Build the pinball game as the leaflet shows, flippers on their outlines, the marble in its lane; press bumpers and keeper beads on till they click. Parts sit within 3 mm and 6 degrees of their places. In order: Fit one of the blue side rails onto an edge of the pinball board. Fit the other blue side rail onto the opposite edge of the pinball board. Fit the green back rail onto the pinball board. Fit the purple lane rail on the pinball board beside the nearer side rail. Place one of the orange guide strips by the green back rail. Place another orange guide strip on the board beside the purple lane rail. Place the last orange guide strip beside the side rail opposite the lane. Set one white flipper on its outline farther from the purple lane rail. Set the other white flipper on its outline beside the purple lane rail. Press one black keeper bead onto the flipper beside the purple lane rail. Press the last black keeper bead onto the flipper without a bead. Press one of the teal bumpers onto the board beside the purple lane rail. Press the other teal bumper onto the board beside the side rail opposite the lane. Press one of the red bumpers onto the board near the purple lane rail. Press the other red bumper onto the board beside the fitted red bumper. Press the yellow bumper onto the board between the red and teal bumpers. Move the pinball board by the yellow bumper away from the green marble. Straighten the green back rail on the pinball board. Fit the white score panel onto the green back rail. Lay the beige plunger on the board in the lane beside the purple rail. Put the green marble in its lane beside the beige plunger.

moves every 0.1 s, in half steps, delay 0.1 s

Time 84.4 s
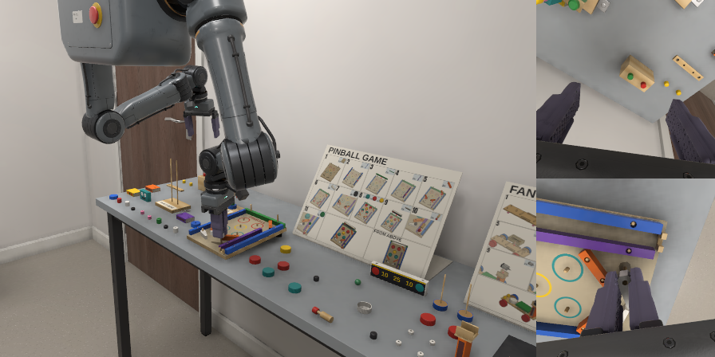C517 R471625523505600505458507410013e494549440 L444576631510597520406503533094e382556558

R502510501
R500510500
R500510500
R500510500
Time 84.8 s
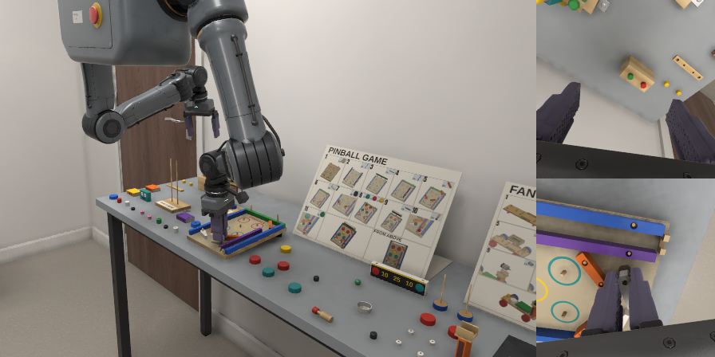C517 R471627523505600505458507410013e496549441 L444576631510597520406503533094e382556558

R500510500
R500510500
R500510500
R500506500
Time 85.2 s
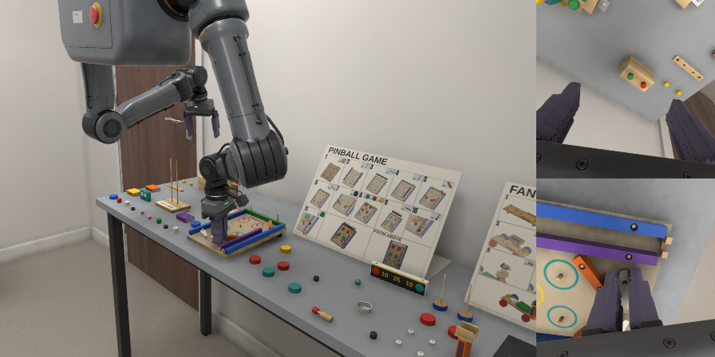C517 R471630523505600505458507410013e498549442 L444576631510597520406503533094e382556558

hold
R500502500
hold
R500500500
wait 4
R500500500500500500510
R500500500500500500504
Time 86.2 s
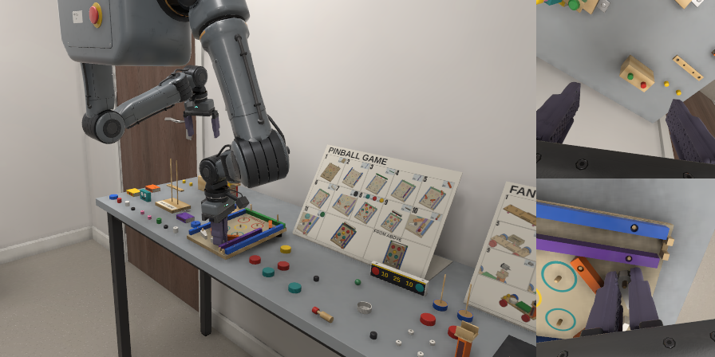C517 R471631523505600505458507410013e498549443 L444576631510597520406503533094e382556558

hold
hold
R500494500
R500476500
